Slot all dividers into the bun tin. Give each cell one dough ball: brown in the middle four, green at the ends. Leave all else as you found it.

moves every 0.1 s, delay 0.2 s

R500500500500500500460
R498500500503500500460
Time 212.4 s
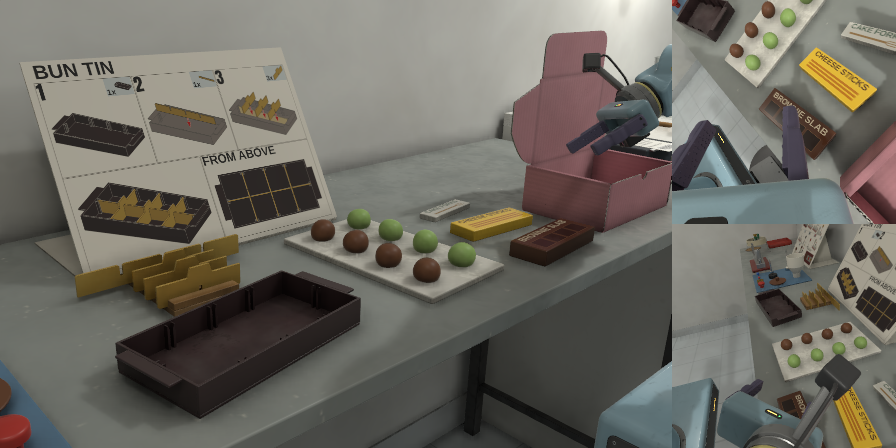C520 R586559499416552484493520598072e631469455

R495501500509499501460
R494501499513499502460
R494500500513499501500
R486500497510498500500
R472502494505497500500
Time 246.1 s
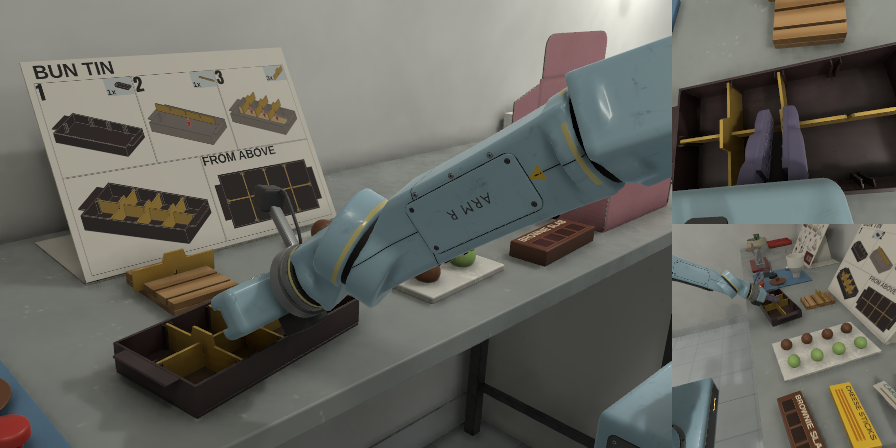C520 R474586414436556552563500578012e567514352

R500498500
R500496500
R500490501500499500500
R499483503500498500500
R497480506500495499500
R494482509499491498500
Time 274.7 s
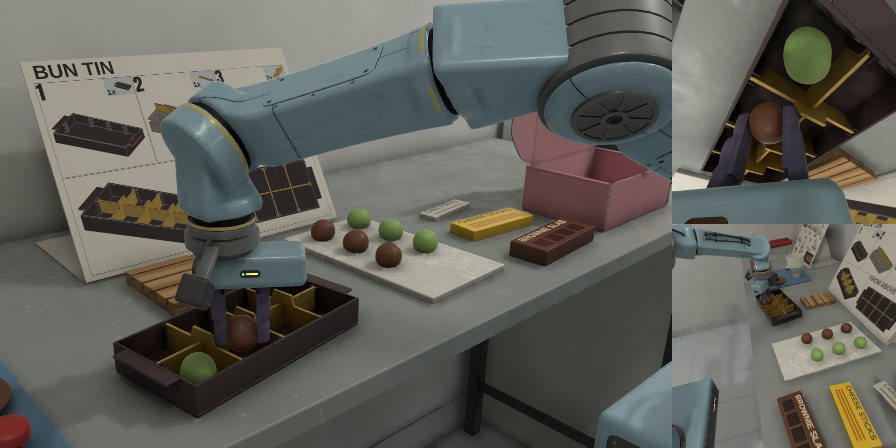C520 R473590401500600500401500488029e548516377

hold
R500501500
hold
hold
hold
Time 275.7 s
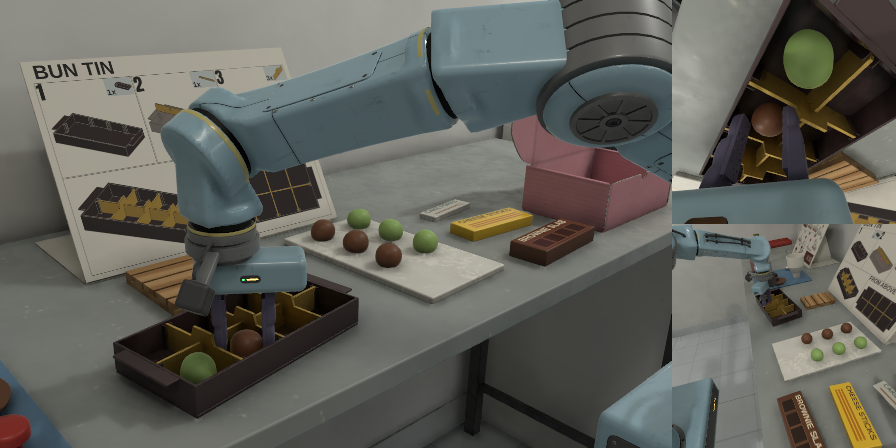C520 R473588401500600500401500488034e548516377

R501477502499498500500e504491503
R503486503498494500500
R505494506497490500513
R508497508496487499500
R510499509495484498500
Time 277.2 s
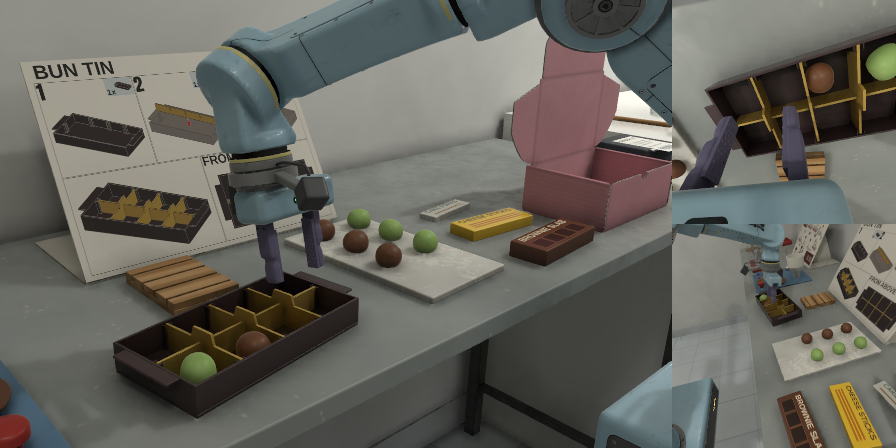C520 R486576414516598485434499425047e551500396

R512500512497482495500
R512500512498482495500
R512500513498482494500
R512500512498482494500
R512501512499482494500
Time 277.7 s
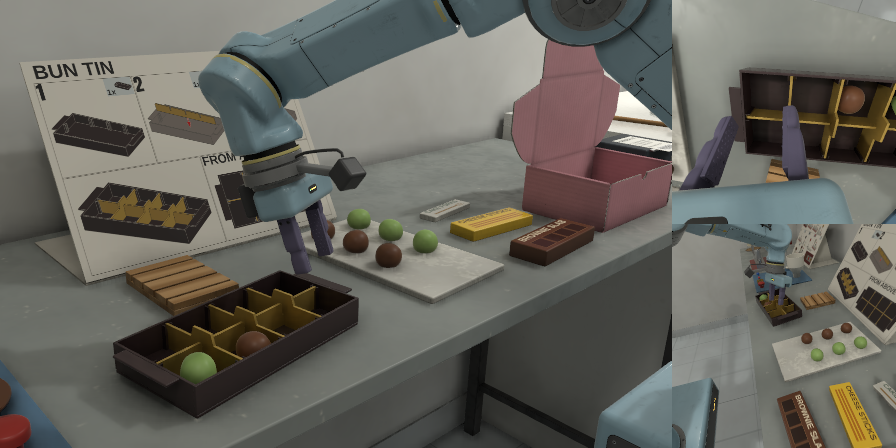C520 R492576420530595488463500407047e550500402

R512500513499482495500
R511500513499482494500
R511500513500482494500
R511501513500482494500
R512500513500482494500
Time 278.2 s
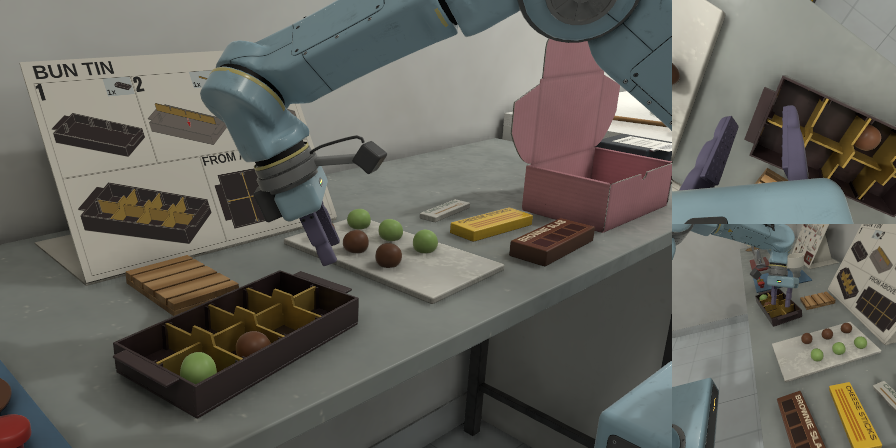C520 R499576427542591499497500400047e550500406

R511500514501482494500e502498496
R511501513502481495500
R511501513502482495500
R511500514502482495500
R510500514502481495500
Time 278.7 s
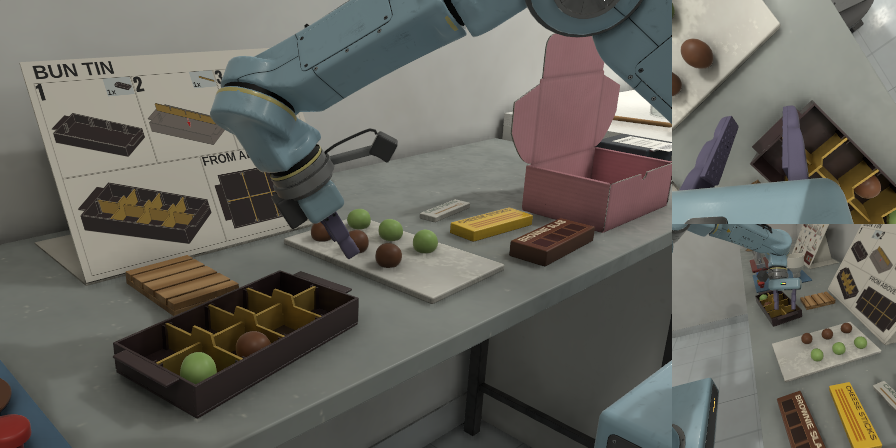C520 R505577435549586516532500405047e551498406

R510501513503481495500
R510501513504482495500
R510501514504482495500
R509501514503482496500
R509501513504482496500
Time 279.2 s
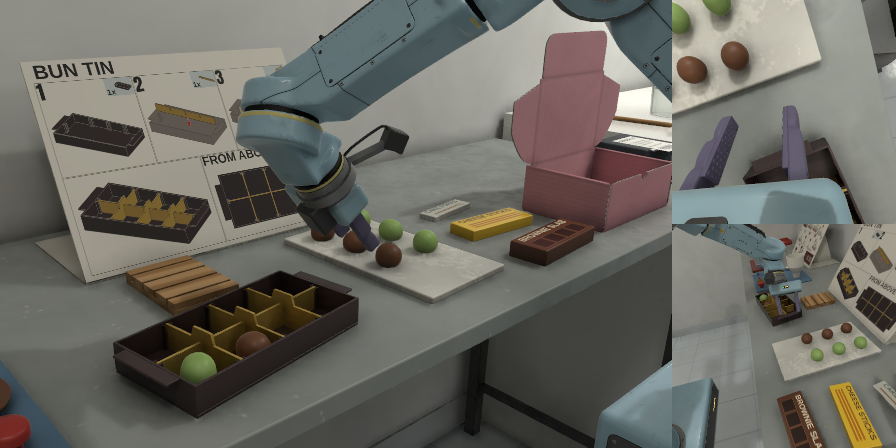C520 R510577442547580538562500421047e554495404

R510501513505481496500
R509501513504482497500
R509500514504482497500
R508501513505482497500e510493491
R508501513505482498500
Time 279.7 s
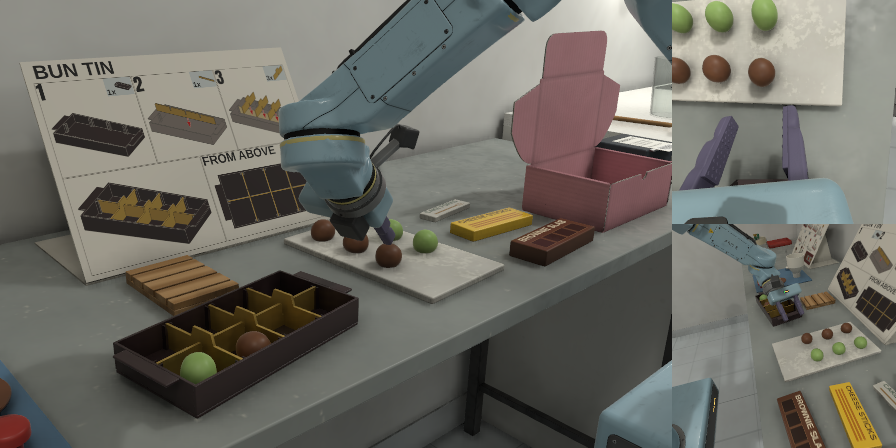C520 R515578450536573558585500447047e559491402

R508502513505481498500
R509501513506481498500
R508502512506482499500
R508502513505482500500
R508502513505483500500
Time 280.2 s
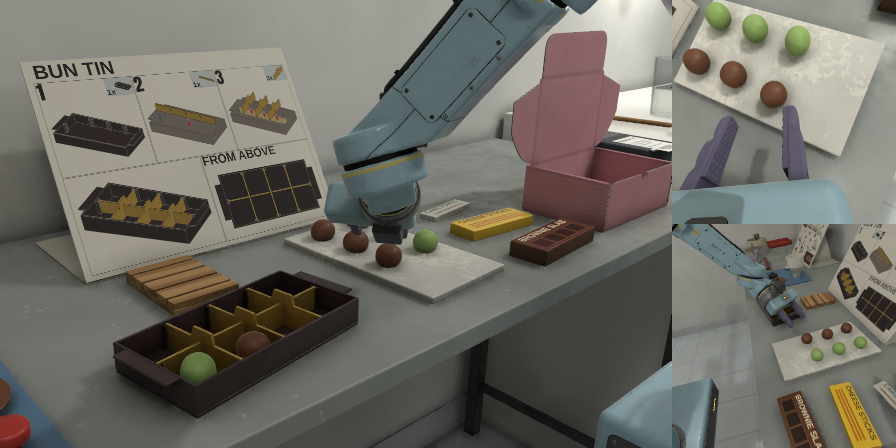C520 R520578457516565575598500480047e564487398

R506503511505485500500
R504504509504488500500
R503504506502492500500
R502503504501496500500
hold
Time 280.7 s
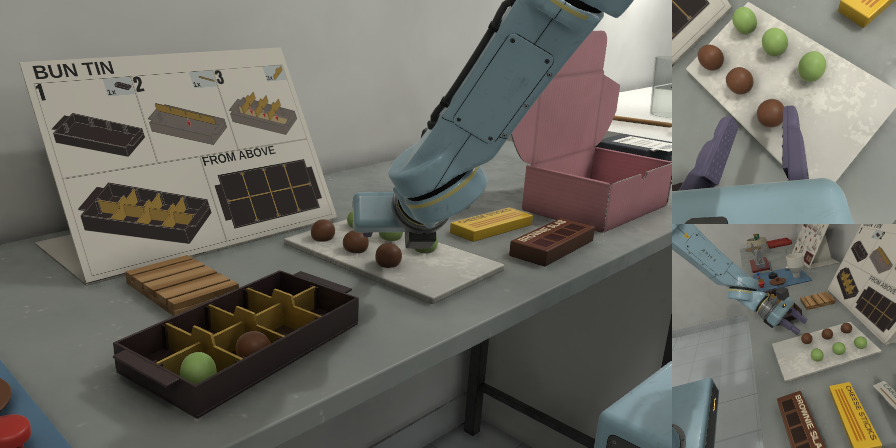C520 R523580464494558581600500507047e567485394

hold
hold
R499505501
R498510503
R497515506
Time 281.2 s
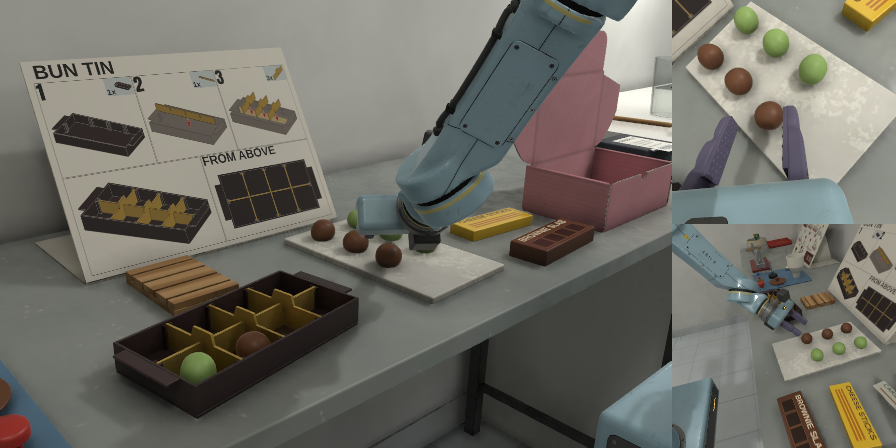C520 R523581464492558581600500509047e567485394

R497517507e483516496
R497516506
R497513505
R498508504
R499504502
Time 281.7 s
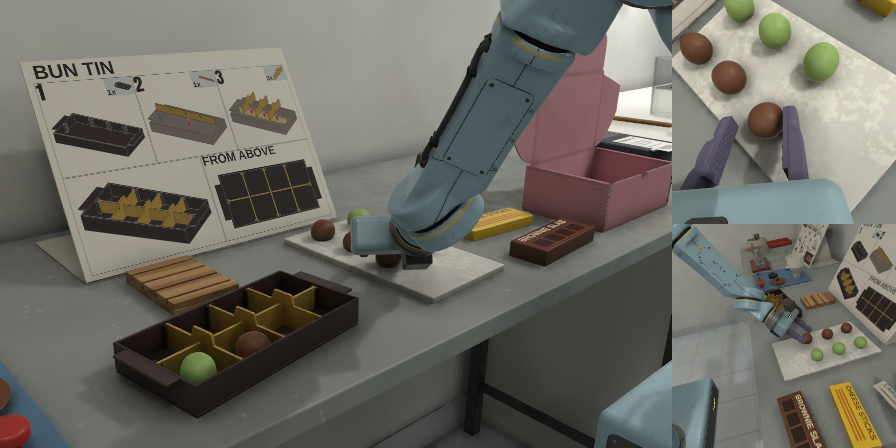C520 R522589467493558581600500509047e560492392

hold
hold
R500500500500500500482
hold
hold
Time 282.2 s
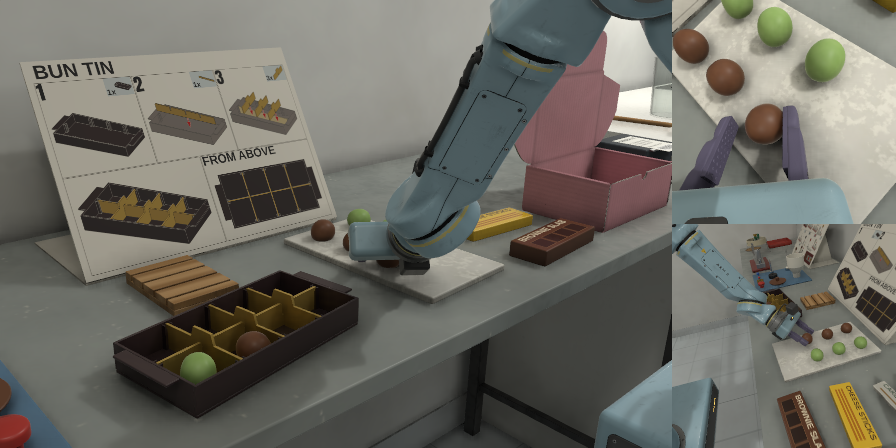C520 R521590468492558581600500509047e558494393

hold
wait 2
R500497500
R500492499500500499500
R498485497499500499500
R494480494497500500500
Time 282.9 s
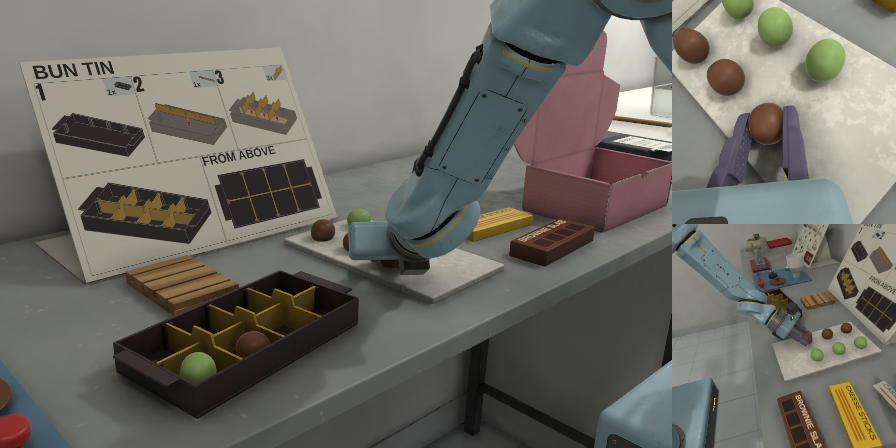C520 R521590468492558581600500509030e558494393

R486479487493500500500
R479480479489500499500
R472486471486500498500
R466492465483500498500
R463496461481499498500
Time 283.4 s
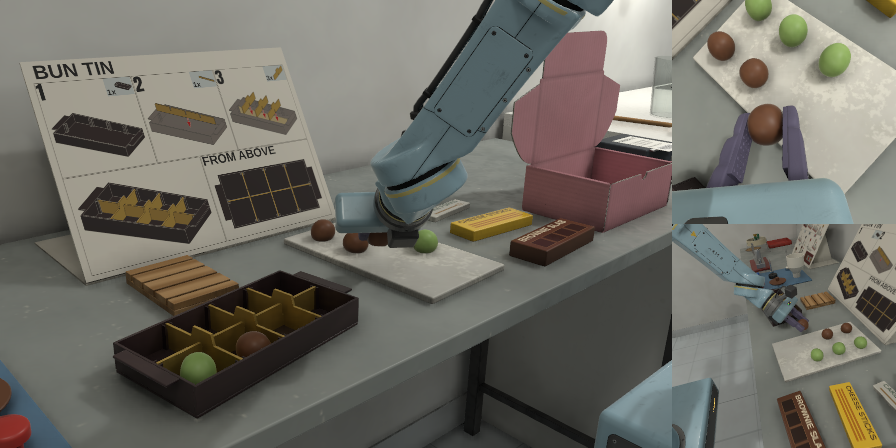C520 R514579461493568573600500509030e568483401

R463497461480499499500
R463498461480500499500
R463499460480500498500
R463500460481500498500
R463501460481500498500
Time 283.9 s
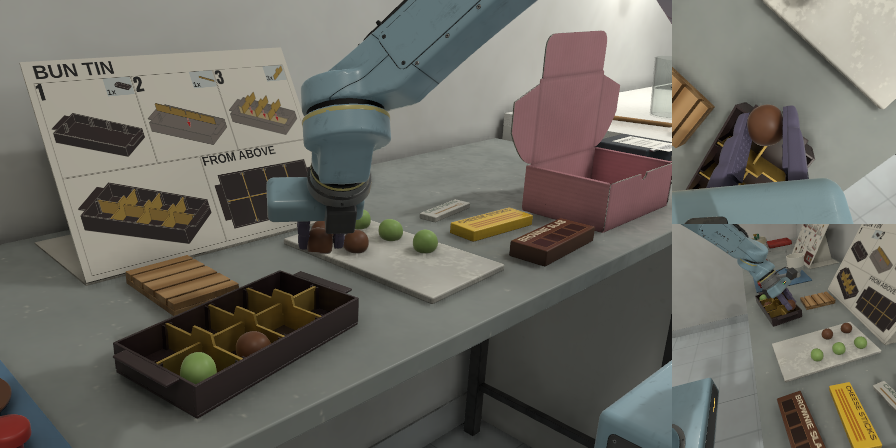C520 R495577439496589545599500510030e563485411

R463502461481500498500
R465503463481500498500
R470505468484500498500
R476506475487500499500
R485506484492500499500
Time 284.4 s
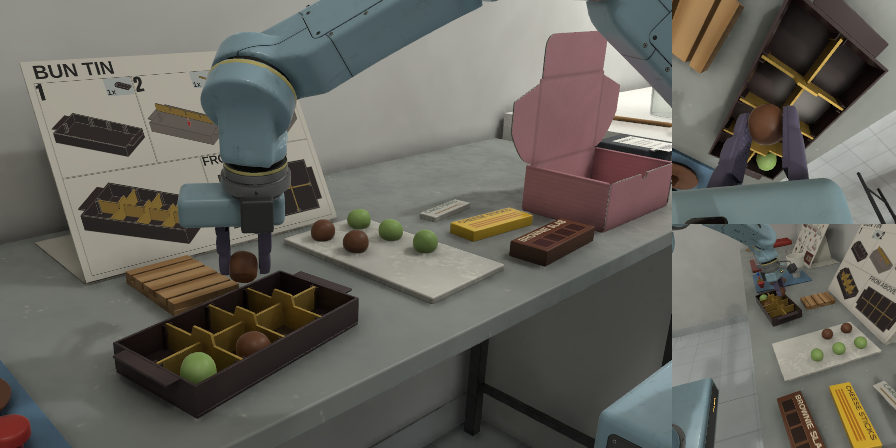C520 R476577418499599511599499511030e551497416

R492506492496500500500
R497504496498500500500
hold
hold
hold
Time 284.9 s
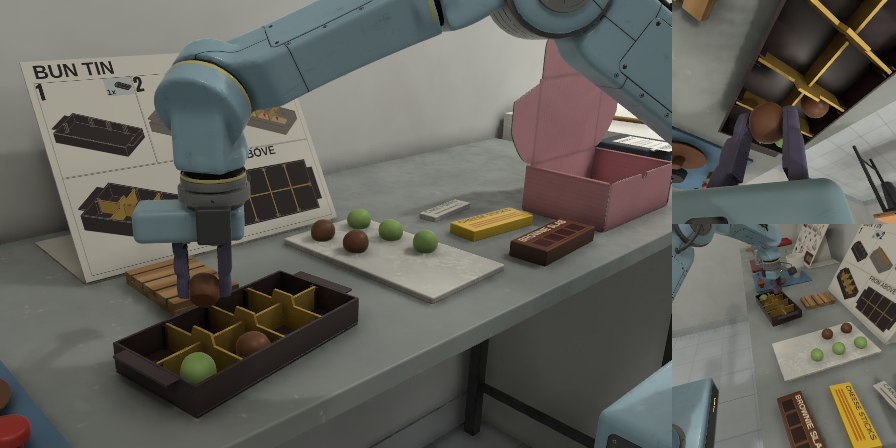C520 R470580411500600500599500512030e547502417

R500504501
R501509502501501501500
R501515502
R501518501
R500519500
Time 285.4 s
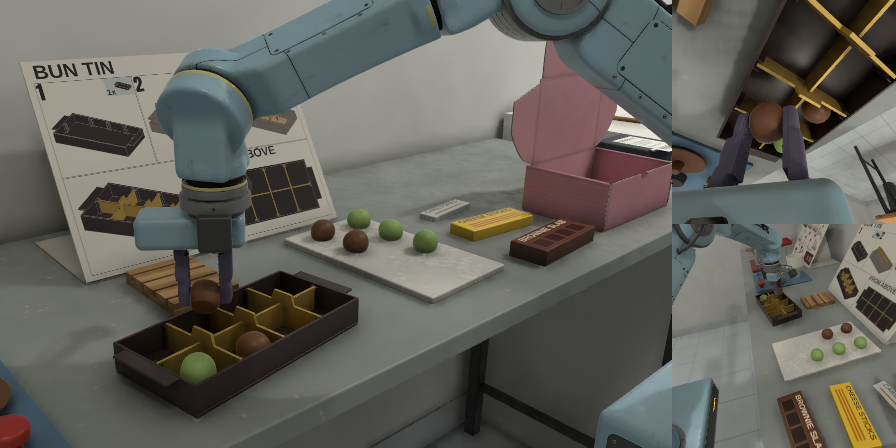C520 R470582412500600501599500511030e547503418

R500517500
R500512500
R500507500500500500505
R500502500
hold
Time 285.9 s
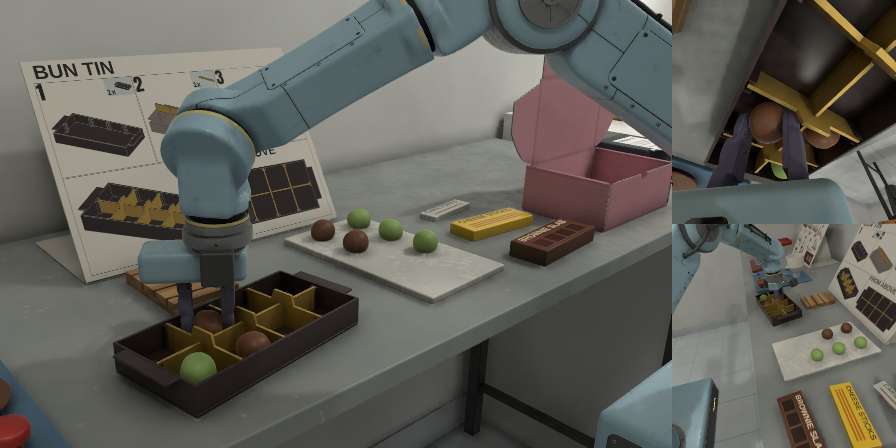C520 R470591412500600501599500510030e545506418

hold
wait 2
R500496500
R500490500
R500480500e505493496
R501474501
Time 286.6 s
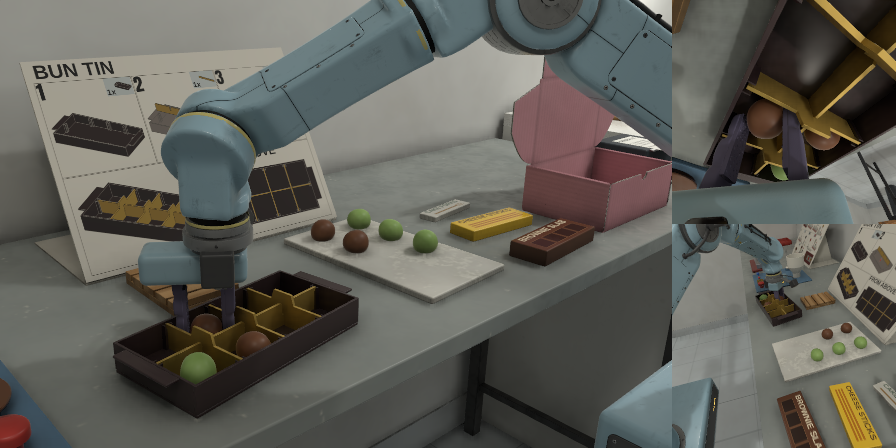C520 R470591412500600501599500510035e545506418

R503474502501500500500
R505477507503500500500
R510486515506499500500
R516493524510498501513
R523497534514498502500
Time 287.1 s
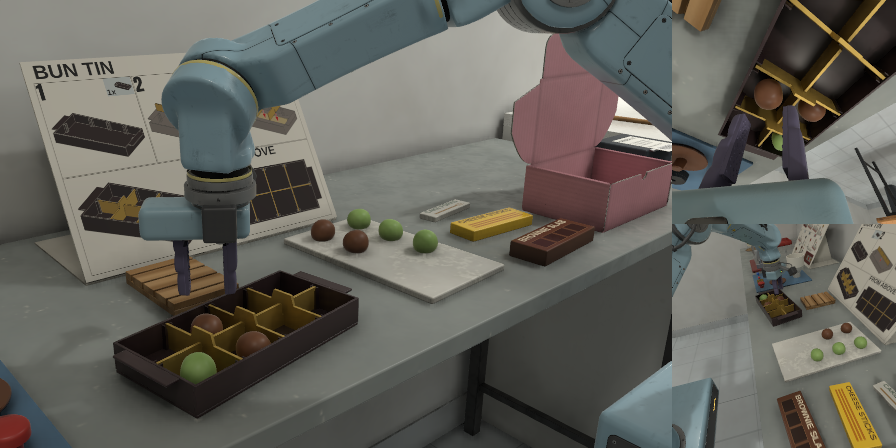C520 R471578413499600503599500511035e549500417

R528498541518497502500
R529499543519497502500
R529500544519497503500
R530500544519497503500
R531501544519497503500e515488485
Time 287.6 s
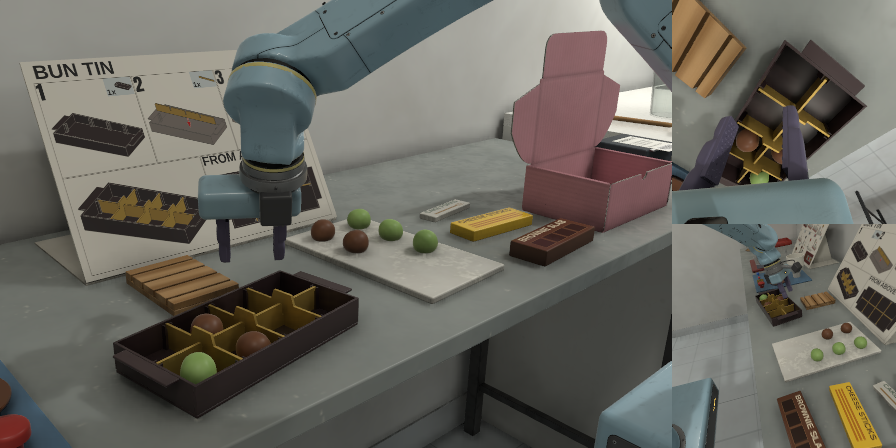C520 R484576432495595529599500515048e559489415

R530502543519497503500e511491483
R529503543519497504500
R529504544520497504500
R528504542519497504500
R525505537516497503500
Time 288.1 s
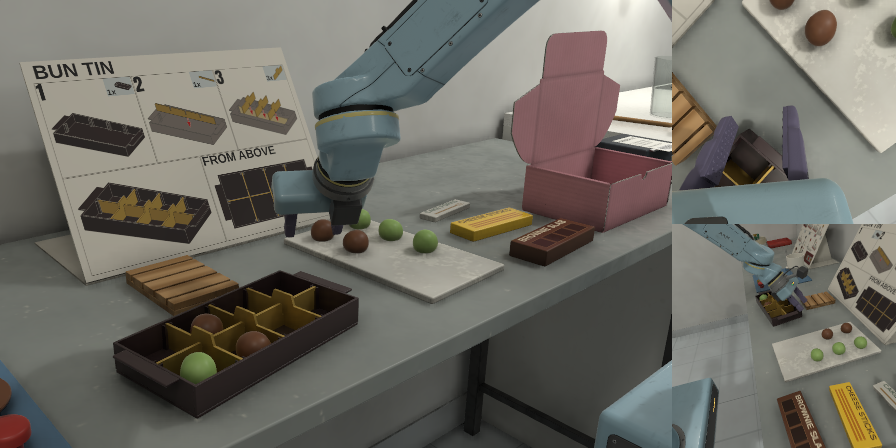C520 R500577457487579560598501520048e566483408

R522506533514497503500
R514506524510498502500
R508505514506499501500e488516484
R504503507503500501500
hold
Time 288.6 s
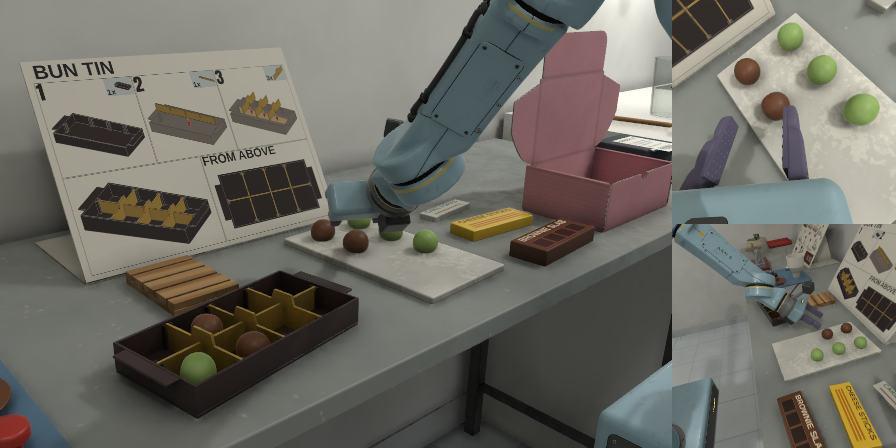C520 R512579475479558578597500525048e562489397

hold
R499504502
R498509504
R497515507
R496519508
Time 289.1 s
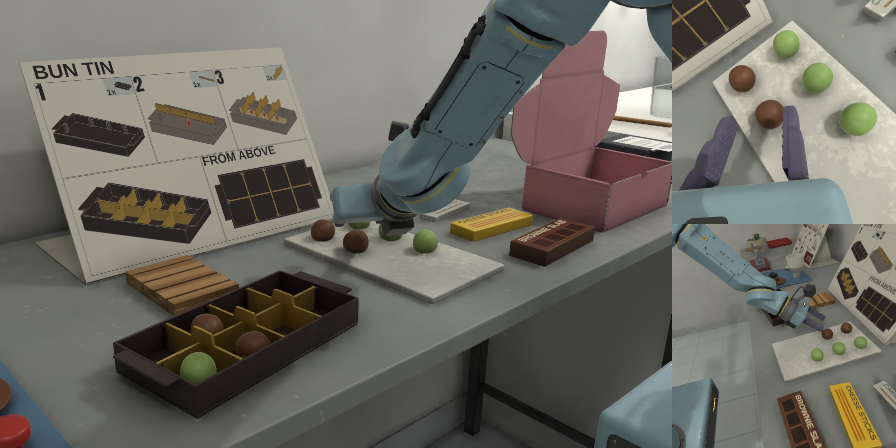C520 R513581478479556580597500526048e559492394

R496518507
R496513506
R497508504
R498504501
hold
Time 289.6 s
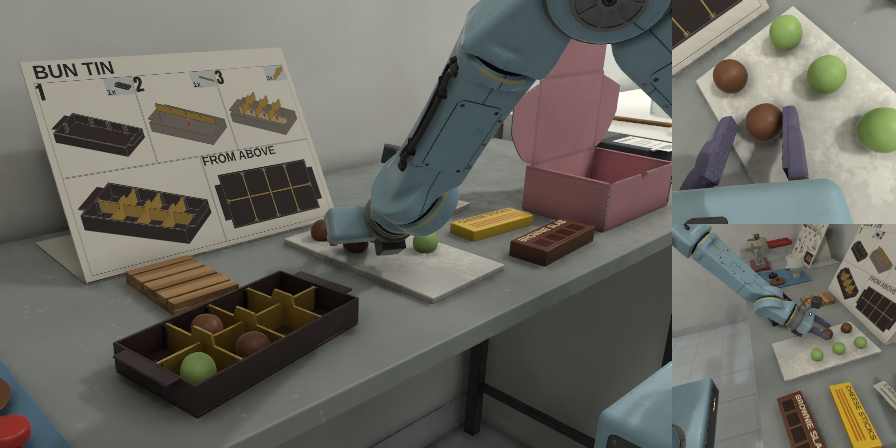C520 R511589481479556580597500525048e552499396

hold
R500500501500500500482
hold
hold
hold
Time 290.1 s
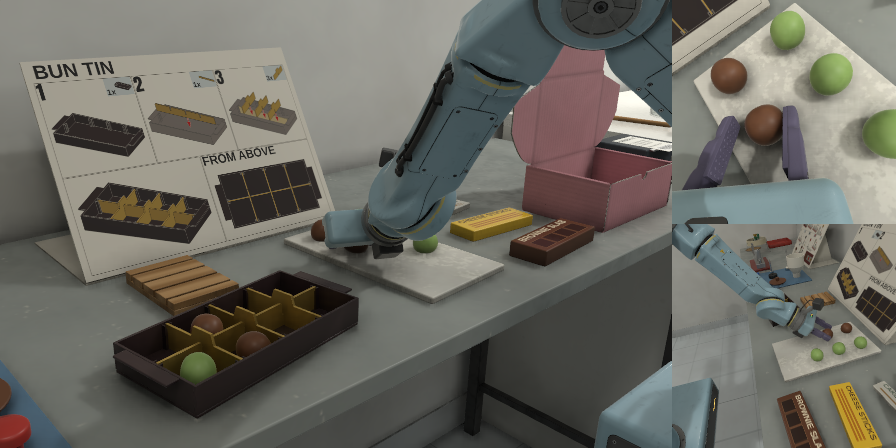C520 R510590482479556580597500525035e551500396

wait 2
R500497500
R500492499
R499485497499500499500
R498480493497500499500
R495480485494501499500
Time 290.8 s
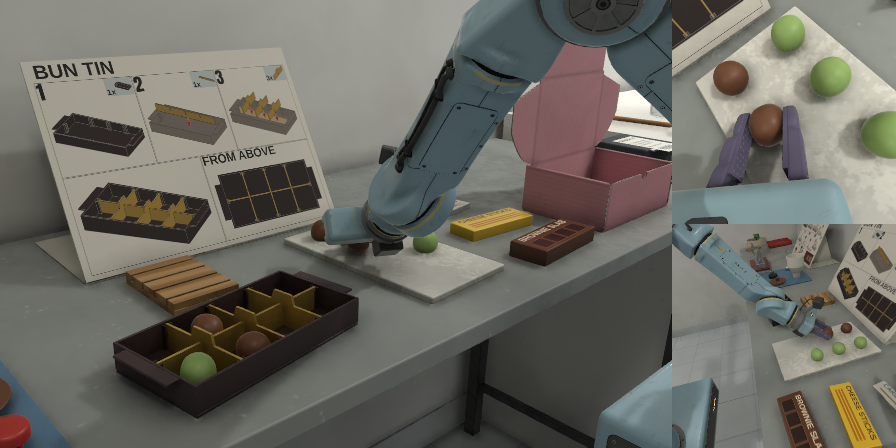C520 R510589482479556580597500525030e552499396

R493482478492502498500
R491487470488502497500
R489492462484503496500
R487494456482503496500
R486496453481503496500
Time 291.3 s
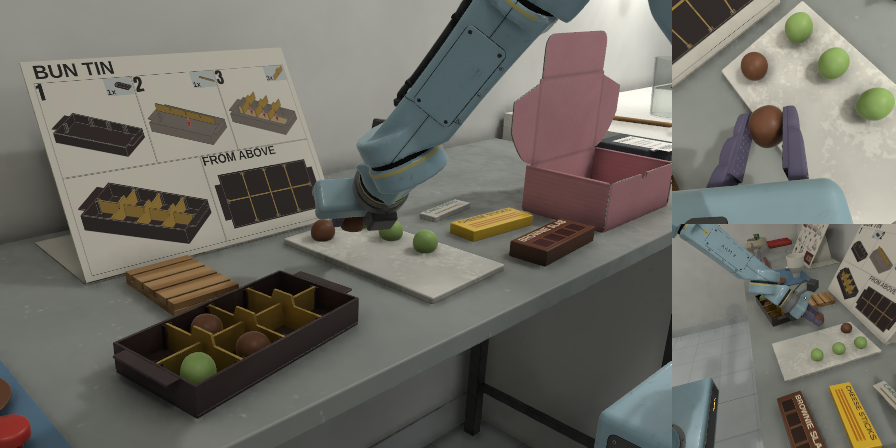C520 R508579472483567572597500523030e563486402

R486498454481503496500
R486499454480503496500
R486500453480503496500
R486500454481503497500
R485501453481503497500
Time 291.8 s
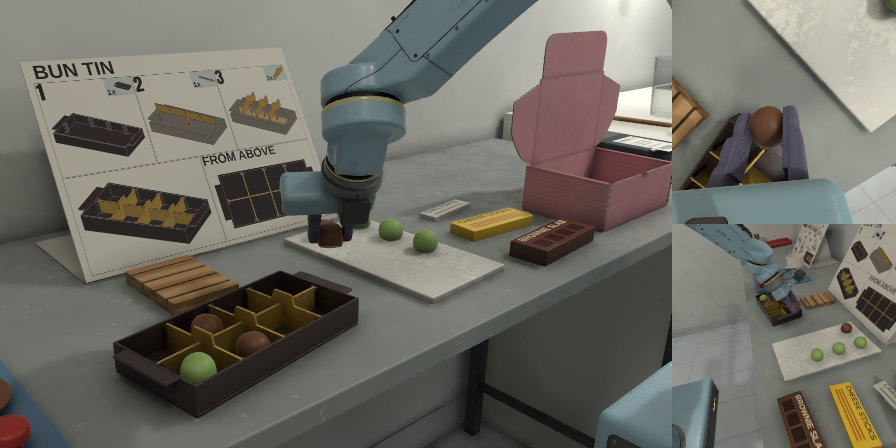C520 R500577447492589545598500518030e569481413

R486502454481504497500
R487503459483503497500
R489505465485503498500
R492507474489502499500
R495507484493501499500
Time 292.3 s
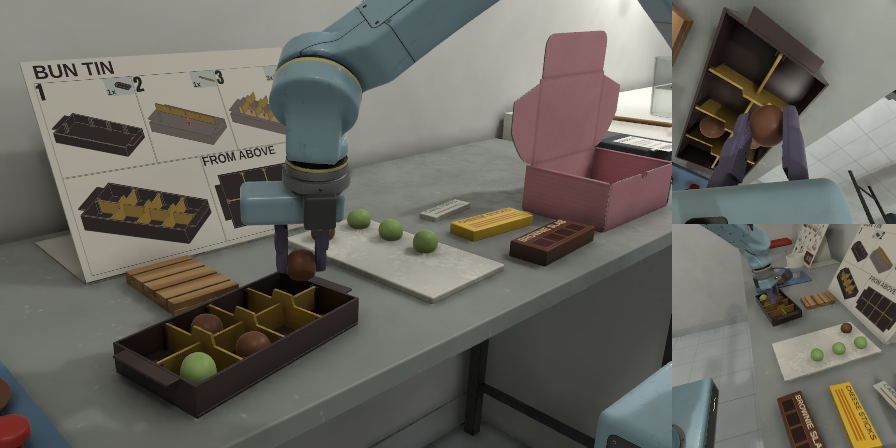C520 R493577420499600510599500512030e563485418

R497505492496501499500
hold
hold
R501504501500500501500
R501510501
